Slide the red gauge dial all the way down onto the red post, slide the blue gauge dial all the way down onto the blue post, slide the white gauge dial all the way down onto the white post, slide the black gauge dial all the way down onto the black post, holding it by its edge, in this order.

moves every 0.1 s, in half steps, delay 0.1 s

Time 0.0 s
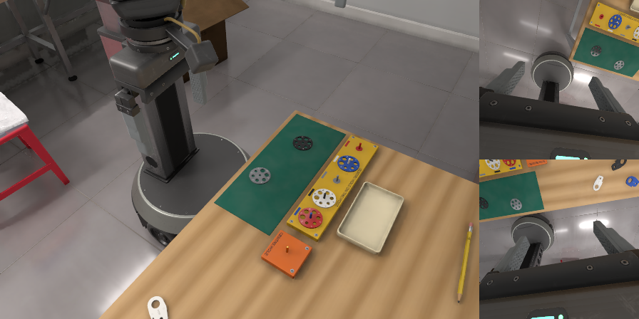C547 R474586347500600500447500415110e417493366 L555584443500600500447500415110e537485502

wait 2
R496498496
R490496490500502498500
R483496483500502496500
R477496477500502494500
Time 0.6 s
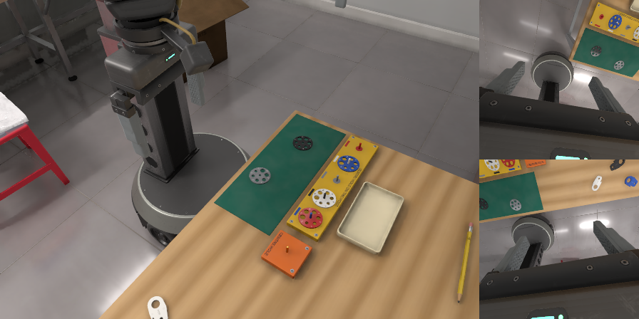C547 R472585346501600500446500416110e416493366 L555584443500600500447500415110e537485502

R471494473500502492500e458506501
R463494469500504490500e450508500
R459496465500504490500e444512500
R453500463500504488500e440520498
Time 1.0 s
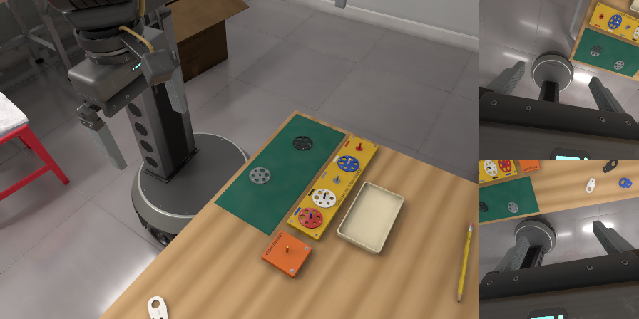C547 R465584340507600500444504417110e407495365 L555584443500600500447500415110e537485502

R449508464500502488500e434528498
R447514464502502486500e430534498
R445520466502500484500e430542498
R447530470504498484500
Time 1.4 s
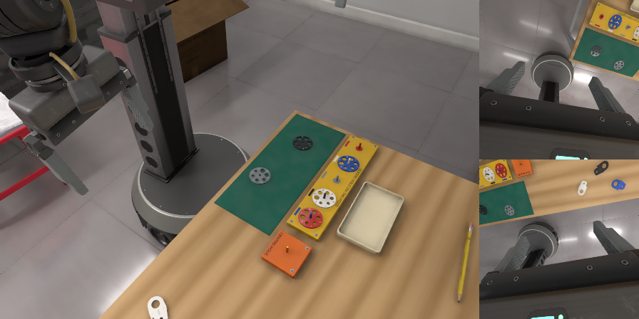C547 R454586332518598502444511418110e393501365 L555584443500600500447500415110e537485502

R453540477505498482500
R459552483505496482500
R470562489507492480500
R484570498507488480500e458584491
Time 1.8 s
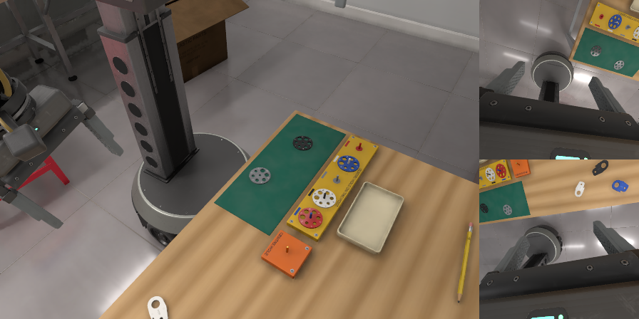C547 R445596327531595506449522417110e378514364 L555584443500600500447500415110e537485502

R498576504507484480500e468594487
R516582512507480478500e480598485
R535586521505478478500e496600484
R553584528503474478500e513600480
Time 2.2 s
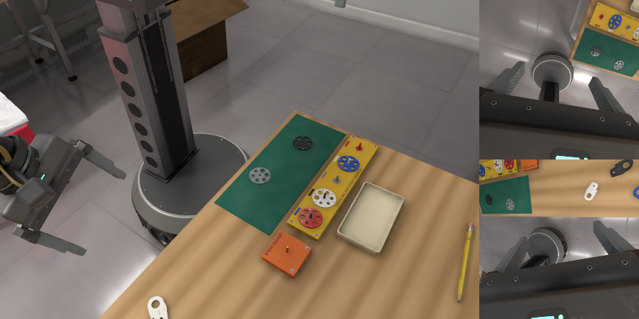C547 R446613329545588516464534413110e371533361 L555584443500600500447500415110e537485502

R567578532501470480500
R577574532500470484500
R579570528498476490500e559578474
R583564523496480496500e571558474
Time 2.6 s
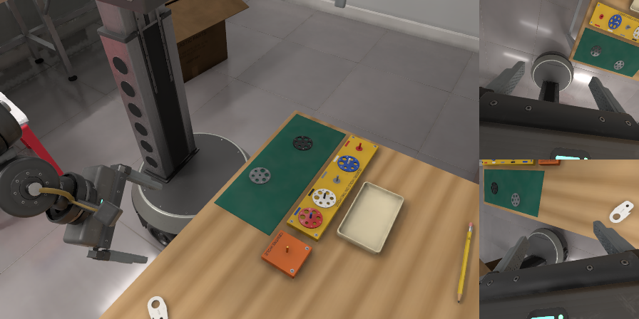C547 R460630335551581527488538408110e377555357 L555584443500600500447500415110e537485502

R584552517492480500500e579540474
R582544515488480504500e585534477
R584534511486478506500e593522479
R584522507482476507500e597508481
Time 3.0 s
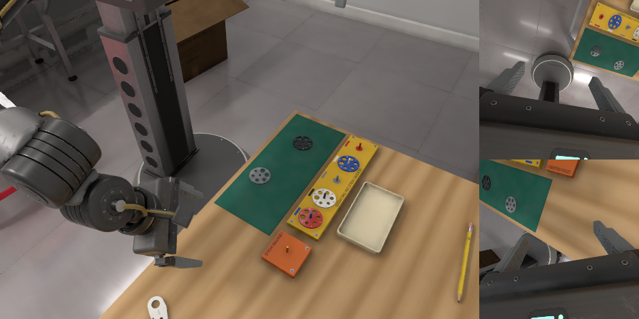C547 R481642339545584530505531405110e399566351 L555584443500600500447500415110e537485502

R582510503478474509500e601494483
R580504506478470511500e604482489
R582502517478466511500e612476493
R581502533480460511500e618472500
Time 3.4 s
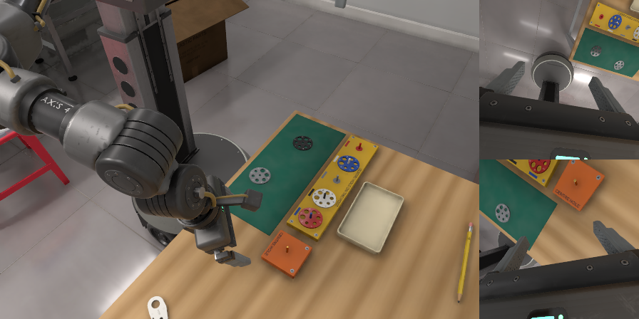C547 R496643340534590526522519404110e416564348 L555584443500600500447500415110e537485502

R577502544484456511500e620468508 L500500502
R569498544486458512500e616466514
R563490540486460512500e605464523
R555484532484464509500e593460525
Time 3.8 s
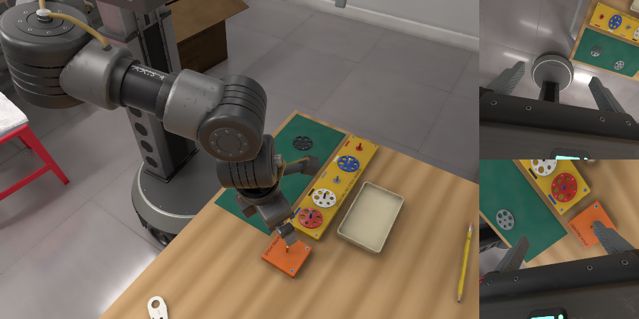C547 R512643348519596523550511414110e441558350 L555584443500600500447500415110e537485502

R547480521482466509500e583460529
R540478513482470509500e573464530
R536476507484474509500e567462528
R532474503484476507500e557460530
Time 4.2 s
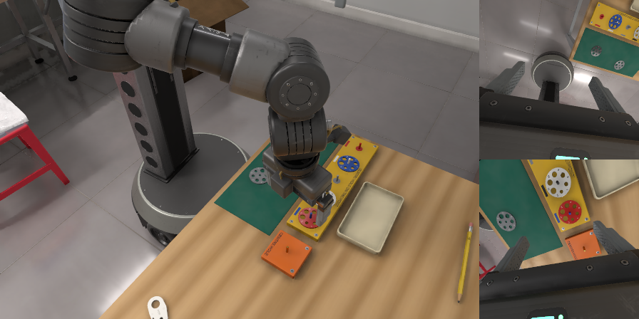C547 R522639352507599514569505427110e459550356 L555584443500600500447500415110e537485502

R528474501486480506500e545466525
R522476499486484506500e535472523
R518480499488488506500e529474521
R514482498492490504500
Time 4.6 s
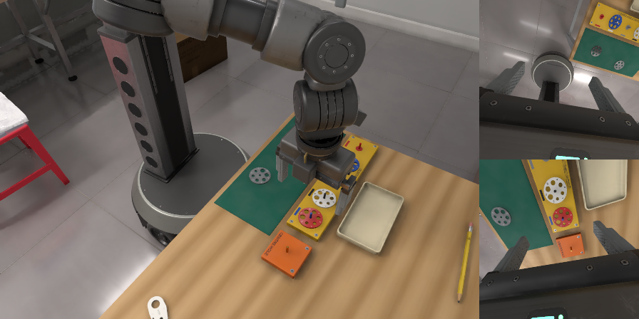C547 R527634352502600504578501438110e469542362 L555584443500600500447500415110e537485502

R510486498494492502500
R504494498
hold
hold
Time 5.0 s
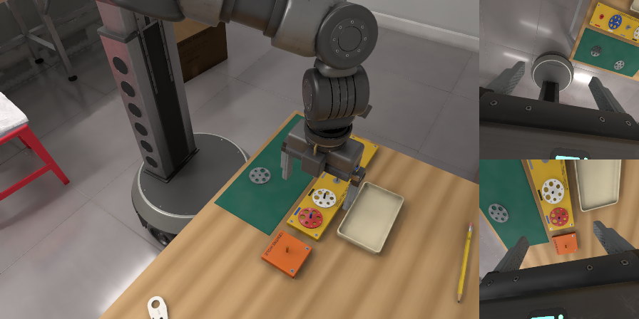C547 R529631352500600500581500441110e473539364 L555584443500600500447500415110e537485502

hold
R500502502500500500460
R500510500500500500460
R498524500500500500460
R498546500500500500463
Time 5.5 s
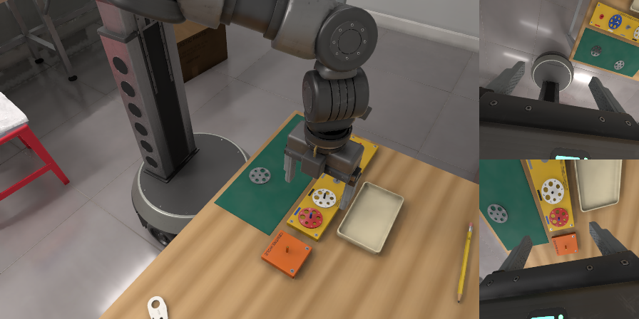C547 R529633351500600500581500441090e473540364 L555584443500600500447500415110e537485502

R500564500
R500574500
R500572500
R498554500
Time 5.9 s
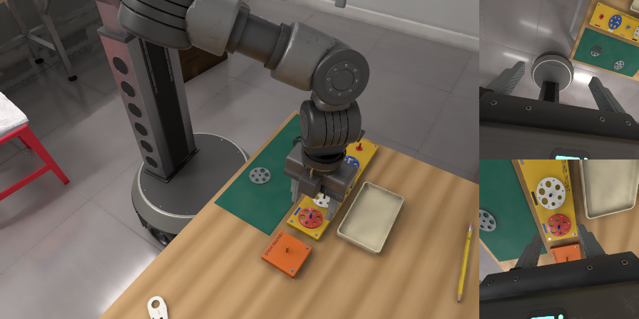C547 R529647351500600501581500441060e475549365 L555584443500600500447500415110e537485502

R500532500
R500516500
R500510502
hold
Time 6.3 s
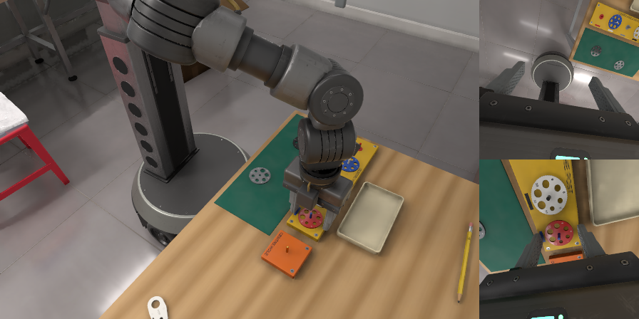C547 R529653351500600500581500441060e476555366 L555584443500600500447500415110e537485502

R500500500
hold
R500500500500500500477
hold
hold
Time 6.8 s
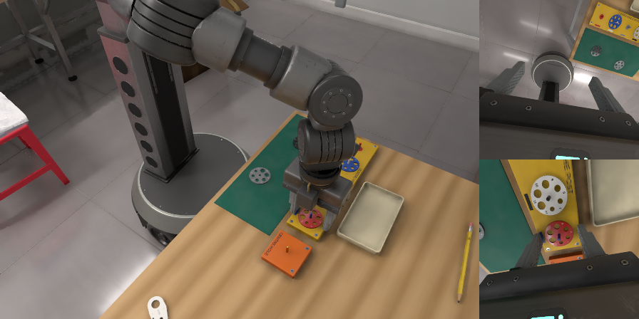C547 R529654351500600500581500441059e476555366 L555584443500600500447500415110e537485502

hold
hold
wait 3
R500492500
R500484500
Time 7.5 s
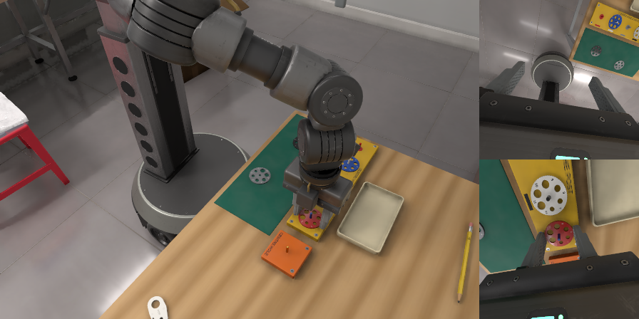C547 R529654351500600500581500441046e476555366 L555584443500600500447500415110e537485502

R500472500
R500466502
R506466510
R515472520e512476506
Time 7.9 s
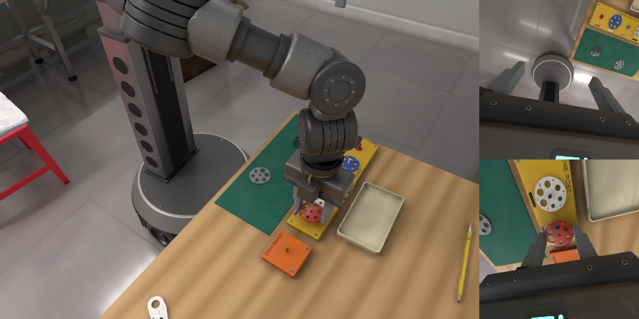C547 R529648352500600500581500441046e475552365 L555584443500600500447500415110e537485502

R531484541
R544494559
R554500576
R559500584
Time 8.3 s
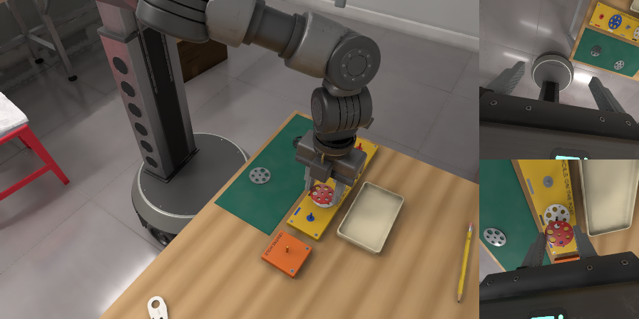C547 R536645361500600500581500441046e480549369 L555584443500600500447500415110e537485502

R561500586
R563500588
R563500588
R561500586
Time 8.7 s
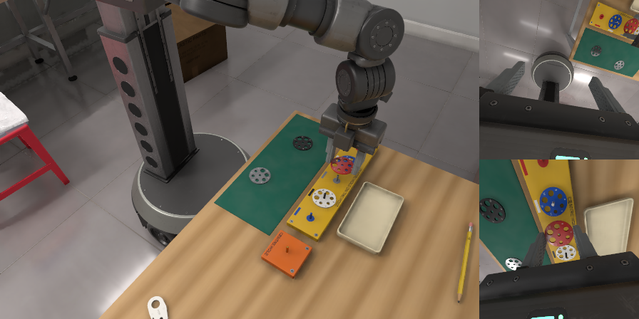C547 R550645380500600500581500441046e492551381 L555584443500600500447500415110e537485502

R556502578
R548508568
R535512547
R523512531
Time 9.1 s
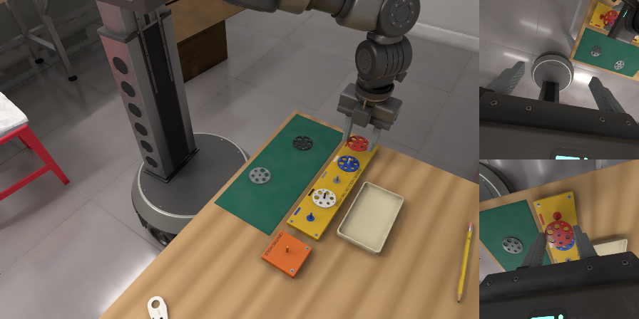C547 R561646396500600500581500441046e503554397 L555584443500600500447500415110e537485502

R510510512
R502508502
hold
hold
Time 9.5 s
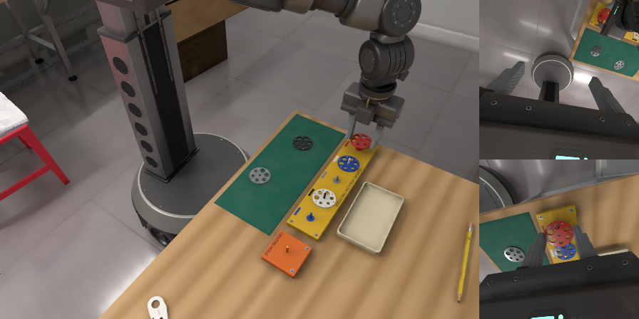C547 R563648398500600500581500441046e505557402 L555584443500600500447500415110e537485502

hold
R500500500
R500502500
R500506500
R500508500
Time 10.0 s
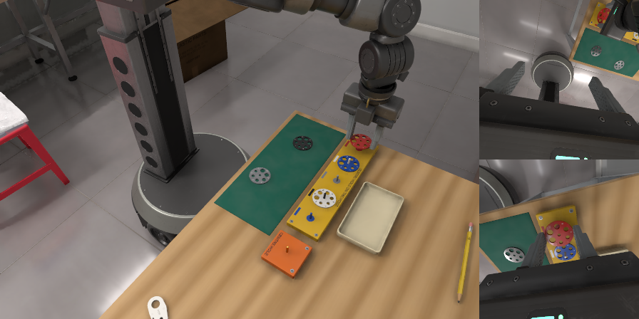C547 R563648398500600500581500441046e505557403 L555584443500600500447500415110e537485502

R500510500
R500510500
R500510500
R500512500
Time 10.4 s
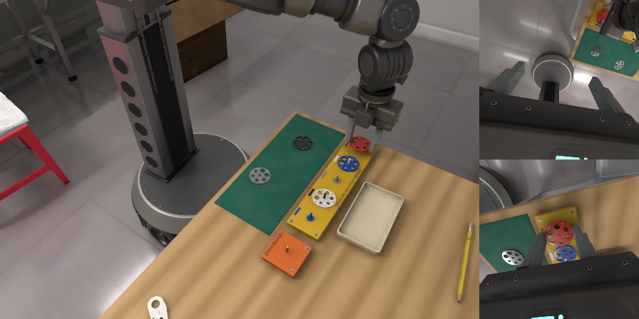C547 R563650398500600500581500441046e506559403 L555584443500600500447500415110e537485502

R500512500
R500510500
R500508500
R500506500
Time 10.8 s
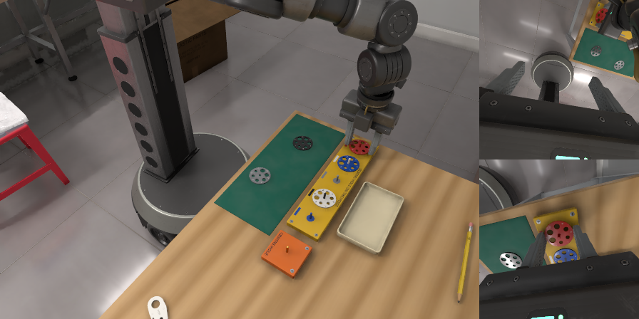C547 R563653398500600500581500441046e506561405 L555584443500600500447500415110e537485502

R500504500500500500514
hold
hold
hold
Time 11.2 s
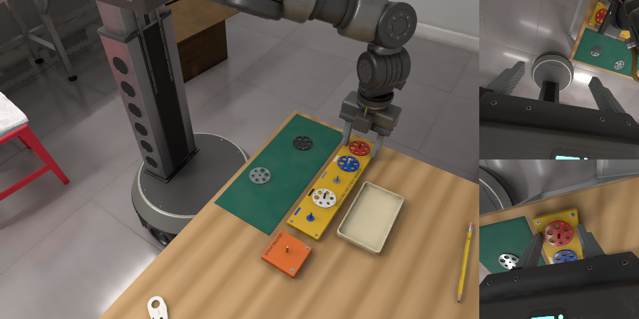C547 R563654398500600500581500441060e506561405 L555584443500600500447500415110e537485502

hold
hold
R500492502e502488496
R498484500e498478488
R492474490
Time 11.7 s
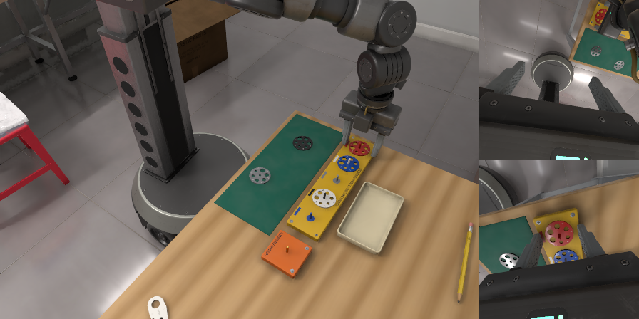C547 R563653398500600500581500441060e506561405 L555584443500600500447500415110e537485502

R485470480
R471470459
R460476447
R464490451
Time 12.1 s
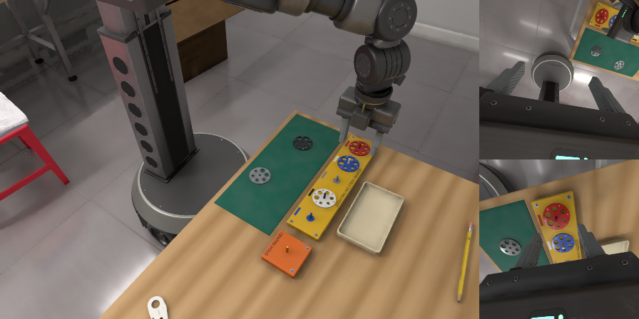C547 R559647392500600500581500441060e503554397 L555584443500600500447500415110e537485502

R477504469
R490506488
hold
R500500502
